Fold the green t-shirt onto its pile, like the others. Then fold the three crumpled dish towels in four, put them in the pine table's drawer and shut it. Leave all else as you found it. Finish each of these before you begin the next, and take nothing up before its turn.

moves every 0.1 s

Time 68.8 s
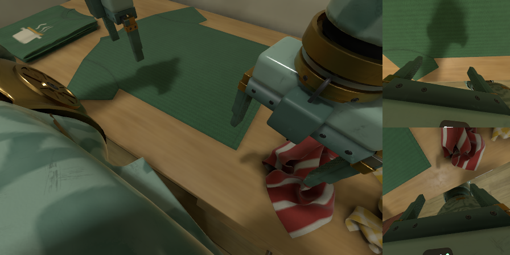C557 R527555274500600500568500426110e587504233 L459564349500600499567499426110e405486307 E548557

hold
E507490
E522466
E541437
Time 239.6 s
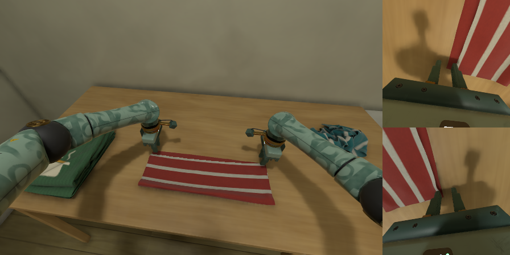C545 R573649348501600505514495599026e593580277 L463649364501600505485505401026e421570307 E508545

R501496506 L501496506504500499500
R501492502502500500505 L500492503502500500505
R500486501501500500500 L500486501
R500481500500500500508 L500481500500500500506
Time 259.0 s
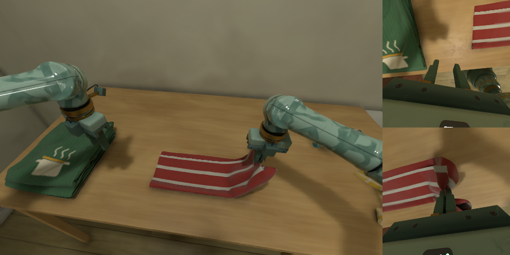C545 R556622329500600500599500485004e605570275 L431603331500600500588500453036e376542283 E508545

hold
hold
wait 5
R492492501
R484484502
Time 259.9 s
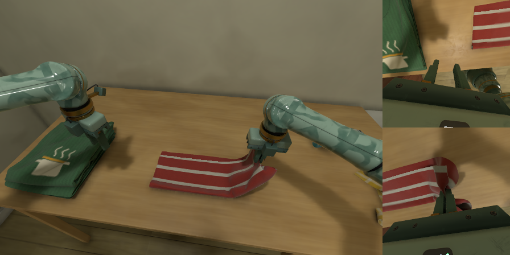C545 R555621329499600500599501485003e605569276 L431603331500600500588500453036e376542283 E508545

R480481502
R480482502
R481482502
R482483502e487492512
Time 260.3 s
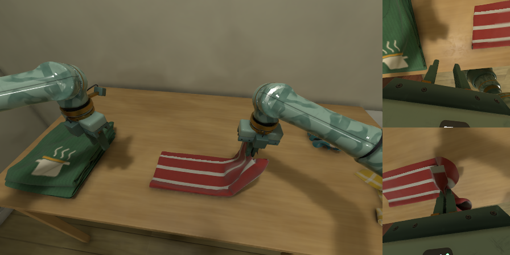C545 R547613330500600500599500485004e600565281 L431603331500600500588500453036e376542283 E508545

R488489501499500500500
hold
hold
hold
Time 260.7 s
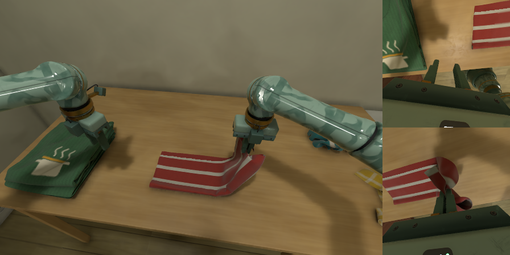C545 R544610330500600500599500485004e598563283 L431603331500600500588500453036e376542283 E508545

hold
hold
B500504500
B500512500
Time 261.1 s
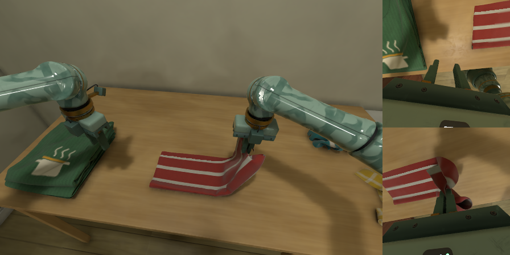C545 R543610330500600500599500485004e598563283 L431602331500600500588500453036e375542283 E508545

B499523500
B499534500
R497499500 B499542499
B499546499
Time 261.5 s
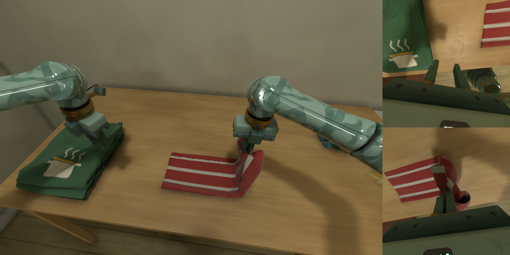C545 R543610330500600500599500485004e598563283 L431603331500600500588500453036e376542283 E508545

B499546499
B499542500
B499536500
B499526500
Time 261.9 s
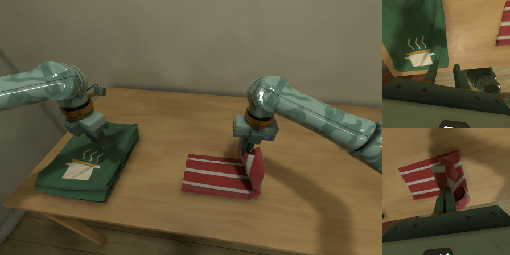C545 R544610330500600500599500485004e599563283 L431603331500600500588500453036e377542283 E508545

B500514500
hold
hold
hold
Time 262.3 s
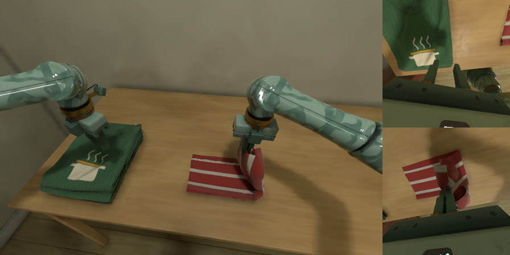C545 R543610330500600500599500485004e598563283 L431602331500600500588500453036e376542283 E508545

hold
hold
hold
hold
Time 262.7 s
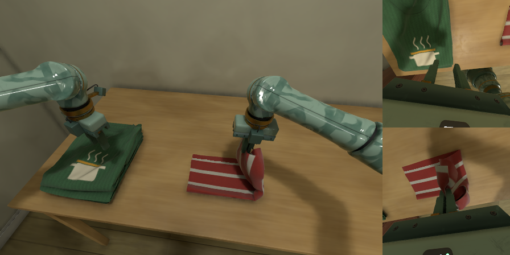C545 R544610330500600500599500485004e598563283 L431603331500600500588500453036e376542283 E508545

R490508501500500498500
R481517503499500495500
R476521504499500494500
R477520504500500494500
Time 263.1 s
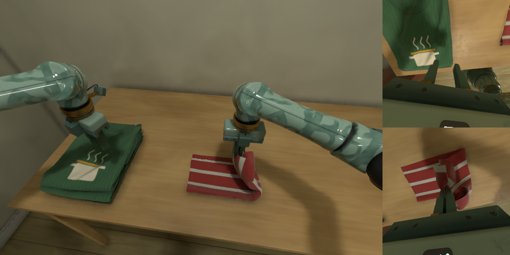C545 R537616332505600498599494485004e590565287 L431603331500600500588500453036e376542283 E508545

R477520503500500494500
R477520504500500494500
R477520504500499494500
R478519503500499495500
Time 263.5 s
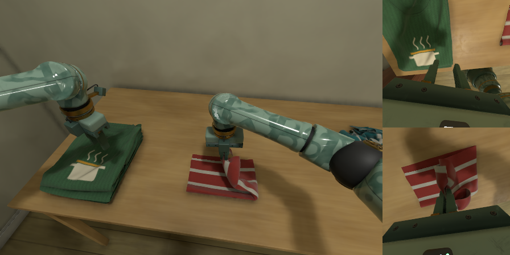C545 R527625334514599497598485486004e577568290 L431603331500600500588500453036e376542283 E508545

R486511502500500497500
hold
hold
hold
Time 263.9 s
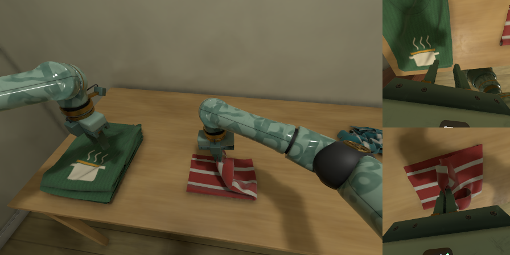C545 R524628334517599497597483486004e571569291 L431603331500600500588500453036e376542283 E508545

R500500499
hold
hold
hold
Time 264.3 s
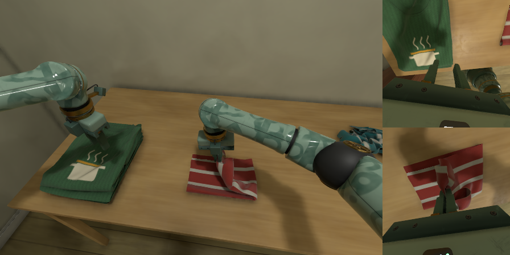C545 R524628334517599497597483486004e572569291 L431603331500600500588500453036e376542283 E508545

hold
R499500500500500499500
R494504500500500496500
R489509500499500493500
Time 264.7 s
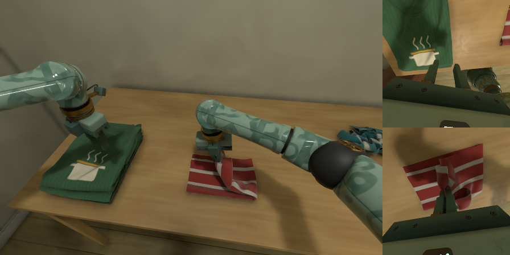C545 R522629334520598497597479486004e569569291 L431603331500600500588500453036e376542283 E508545

R486511500499500492500
R486512500500500493500
R488513500500500494500
R489513500499499494500
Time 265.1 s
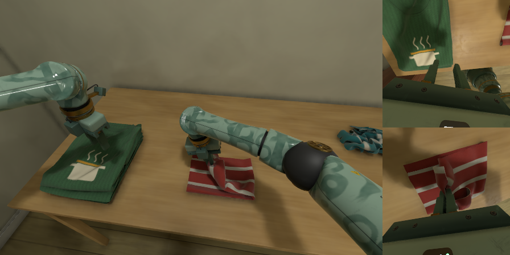C545 R517635335530595495594469486004e557570292 L431603331500600500588500453036e376542283 E508545

R489513500499499494500
R490514499500500495500
R491515499500500496500
R491516499500500496500
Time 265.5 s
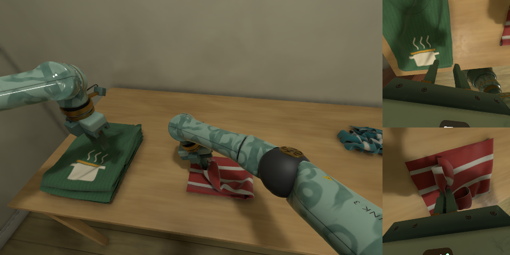C545 R513641335537593494592463487004e544572289 L431603331500600500588500453036e376542283 E508545

R492517500500500496500
R493515500501499497500
R495509499501499498500
hold
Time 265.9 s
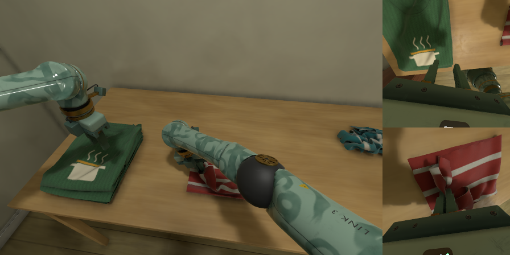C545 R510647335540591494590459487004e532573285 L431603331500600500588500453036e376542283 E508545

R500500500500500500500
hold
hold
hold
hold
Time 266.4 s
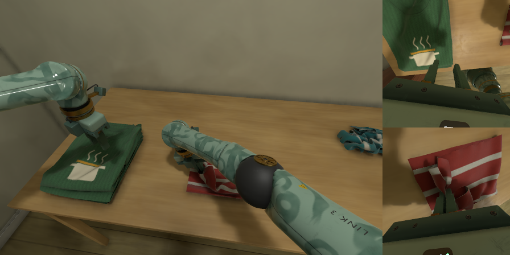C545 R510647335540591494590459487004e532573285 L431603331500600500588500453036e376542283 E508545

R498500500501500504510
R496500501501500509519
R495500501501500511500
R494501501502500512504
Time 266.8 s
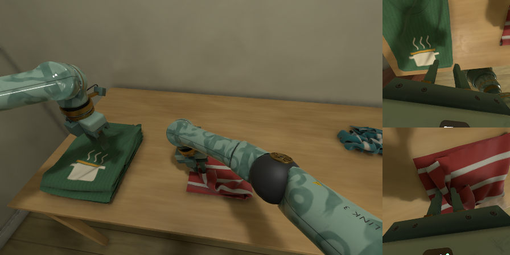C545 R508647335531595496594469487023e540574287 L431603331500600500588500453036e376542283 E508545

R493501500502500511500
R492501500501501511500
R491501500501500511500
R492501501502500511500
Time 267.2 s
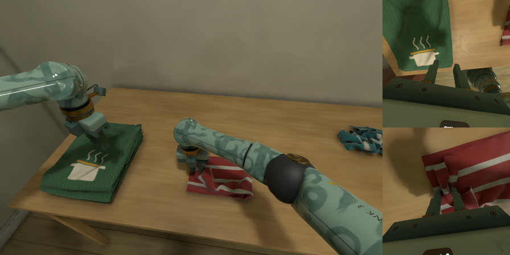C545 R505647335515599498598485486026e548576288 L431603331500600500588500453036e376542283 E508545

R491502500502500511500
R489502499501500511500
R488502499501500511500
R488502499502500511500
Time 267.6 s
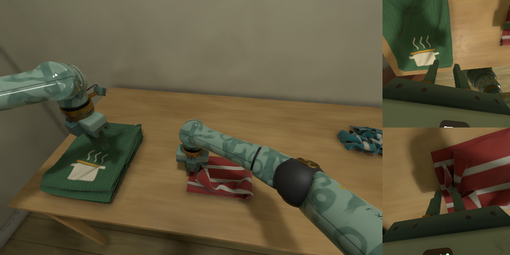C545 R500648335497600500599503486027e554579288 L431603331500600500588500453036e376542283 E508545

R493501499501500507500
hold
hold
hold
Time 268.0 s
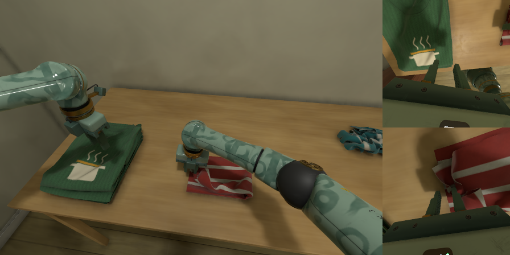C545 R499649335493600501599507486026e555580287 L431603331500600500588500453036e376542283 E508545

hold
hold
hold
hold
R501489502500500499497
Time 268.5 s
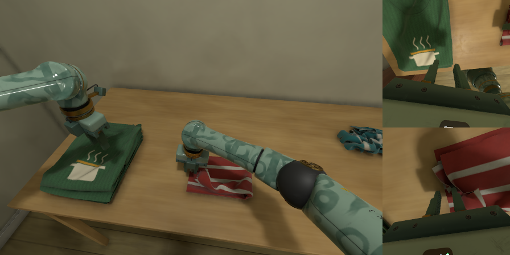C545 R499648335493600501599507486026e555580287 L431603331500600500588500453036e376542283 E508545

R503479505500500498500
R505478508500500498495
R508485510499500498485
R516492514499500497500
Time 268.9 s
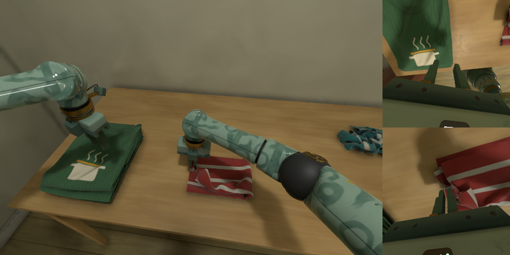C545 R502641339496600500599504486007e556576289 L431603331500600500588500453036e376542283 E508545

R524498517499500497493
R530499516500500498500
R532501513500500498500
R529506505
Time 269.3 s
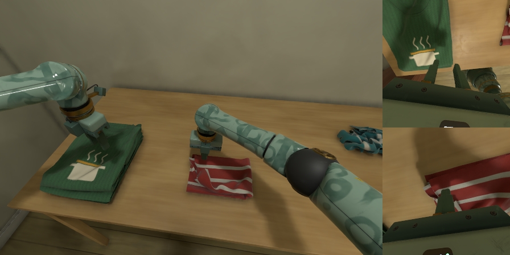C545 R514641346500600500599500486000e559574290 L431603331500600500588500453036e376542283 E508545

R523511498
R516514495
R511513494
R504508492
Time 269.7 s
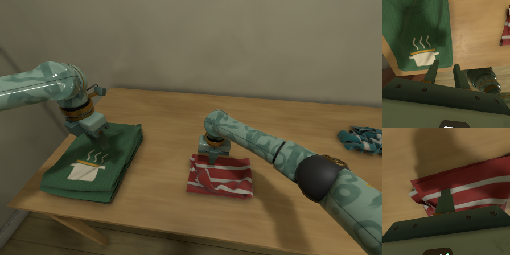C545 R520646344500600500599500486000e565577288 L431603331500600500588500453036e376542283 E508545

R497503490
R492500487
R489500484
R486500481
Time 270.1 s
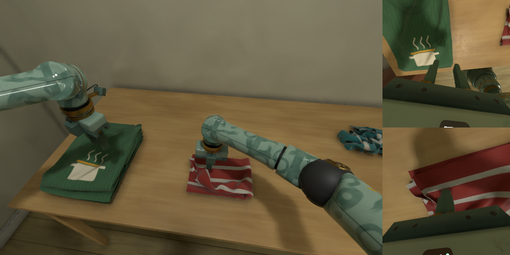C545 R517647338500600500599500486000e567579287 L431603331500600500588500453036e376542283 E508545

R485500480
R485500480
R486499480
R486499481
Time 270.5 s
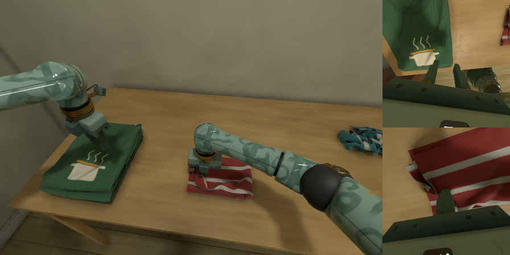C545 R510647329500600500599500486000e568581286 L431603331500600500588500453036e376542283 E508545

R487500482e499500500
R487500482
R486499482
R486498481
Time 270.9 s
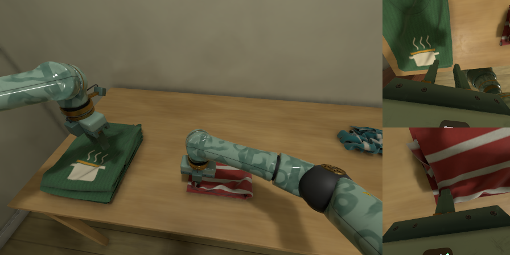C545 R505647322500600500599500486000e567581286 L431603331500600500588500453036e376542283 E508545

R486498481
R486498481
R486499482
R491499489
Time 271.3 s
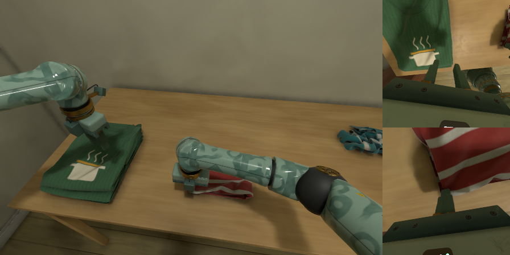C545 R499646314500600500599500486000e565583285 L431603331500600500588500453036e376542283 E508545

R497499496
hold
hold
R499489499
R498479497500500500510
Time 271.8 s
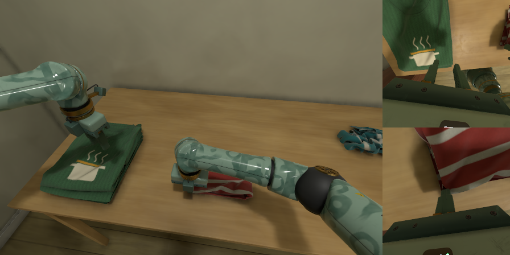C545 R498645314500600500599500486000e565582286 L431603331500600500588500453036e376542283 E508545

R498474497500501500507
R500473499
R503470500500500500503
R508468500500500500509
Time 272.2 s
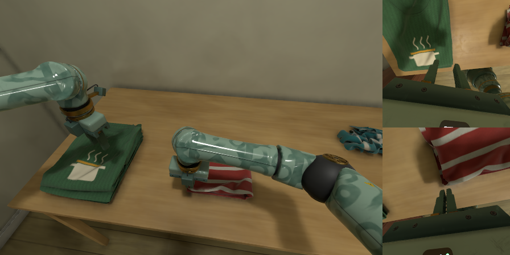C545 R499633313500600500599500485004e567576289 L431603331500600500588500453036e376542283 E508545

R515466500
R522465501500500500505
R528466501
R532469501499500500504
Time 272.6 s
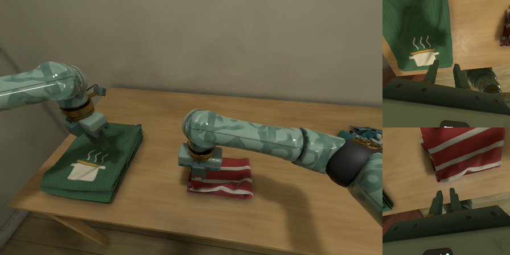C545 R507619313500600501599501485018e577566291 L431603331500600500588500453036e376542283 E508545

R532476501
R532481501499500499503e528489494
R534484500
R536486500500500500503
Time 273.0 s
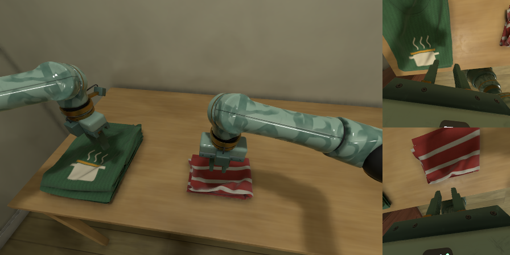C545 R521610314500600500599500485025e589560289 L431603331500600500588500453036e376542283 E508545

R539487499
R541488499499500500503
R543489499499500499500e533493481
R545490499e533495478
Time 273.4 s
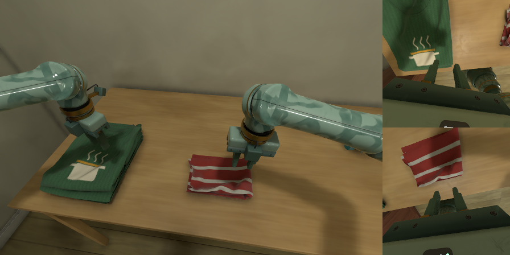C545 R538604313499600500599501485031e603556282 L431603331500600500588500453036e376542283 E508545

R548491499e533495475
R550492498500500499504e532495472
R551494498
R552495498
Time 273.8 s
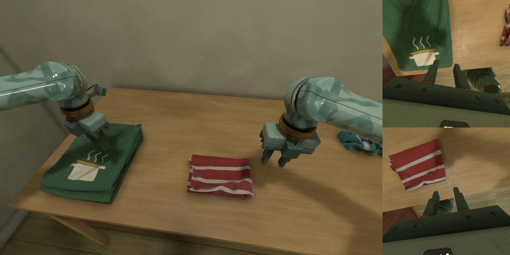C545 R559601313500600501599500486035e617555270 L431603331500600500588500453036e376542283 E508545

R552497498
R548498498
R530499498
hold
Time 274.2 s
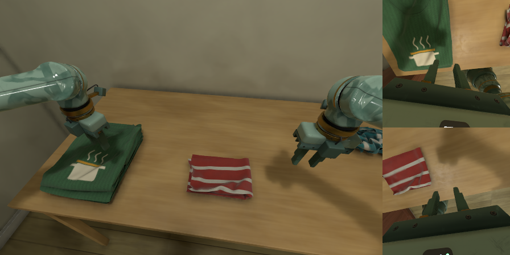C545 R577600312500600500599500485035e625553258 L431603331500600500588500453036e376542283 E508545

R500500500
R499500500
hold
hold
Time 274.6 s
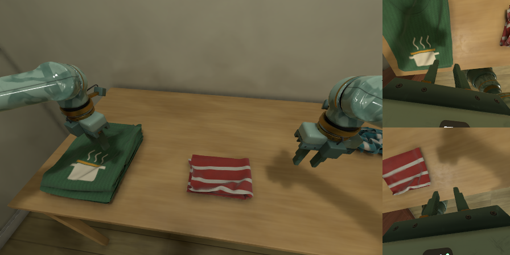C545 R578600312500600500599500485035e626553258 L431603331500600500588500453036e376542283 E508545

B500499500
B500496500
B500490500
B500484500
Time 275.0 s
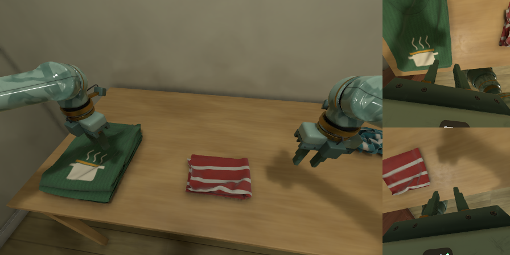C545 R578600312500600500599500485035e626553258 L431603331500600500588500453036e377542283 E508545

B500479500
B500474500
B500469501
B500464501
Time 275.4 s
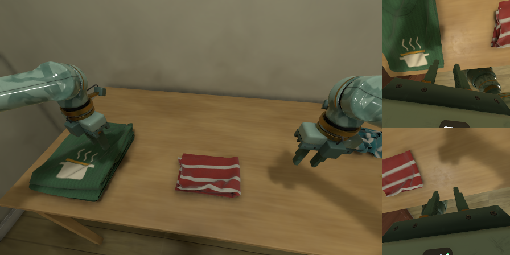C545 R578600312500600500599500485035e626553258 L431603331500600500588500453036e376542283 E508545

B500459500
B501455500
B501452500
B500448500
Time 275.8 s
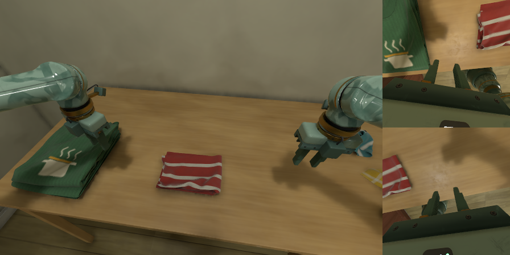C545 R577600312500600500599500485035e626553258 L431603331500600500588500453036e376542283 E508545

B500445500
B500442500
B500440500
B501438501
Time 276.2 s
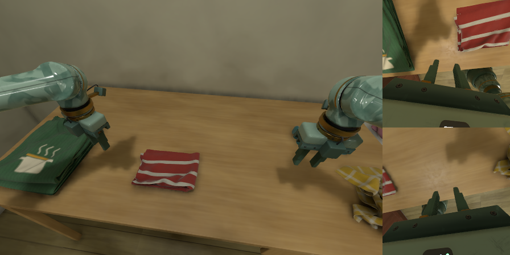C545 R577600312500600500599500485035e626553258 L431603331500600500588500453036e376542283 E508545

B501437501
B500436500
B500436500
B500436500
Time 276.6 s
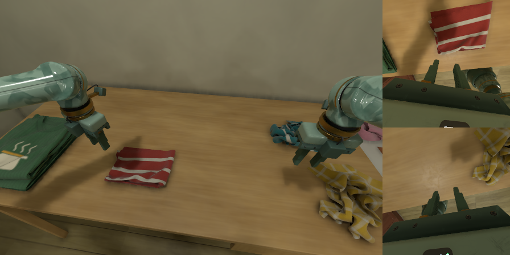C545 R577600312500600500599500485035e626553259 L431603331500600500588500453036e376542283 E508545

B500436500
B501437500
B501439501
B500442501
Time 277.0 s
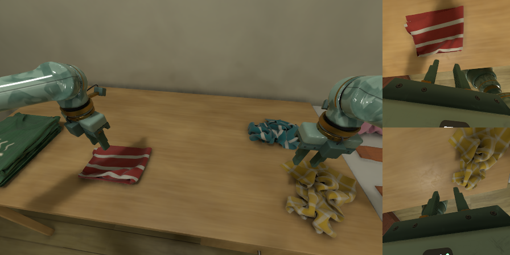C545 R577600312500600500599500485035e625553258 L431603331500600500588500453036e376542283 E508545

B500444500
B500447500
B500450500
B500454500
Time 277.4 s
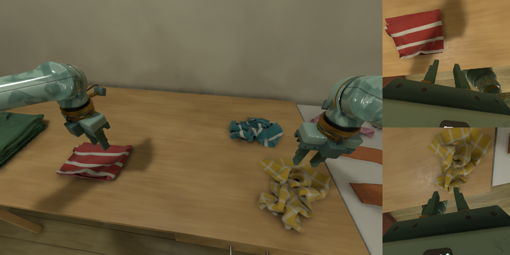C545 R577600312500600500599500485035e625553258 L431603331500600500588500453036e376542283 E508545

B500458500
B500462500
B501466500
B501471500
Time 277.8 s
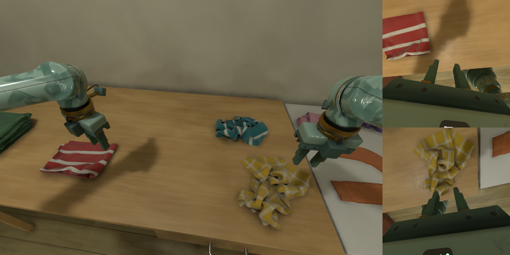C545 R577600312500600500599500485035e625553259 L431603331500600500588500453036e376542283 E508545

B500477500
B500483500
B500488500
B500493500
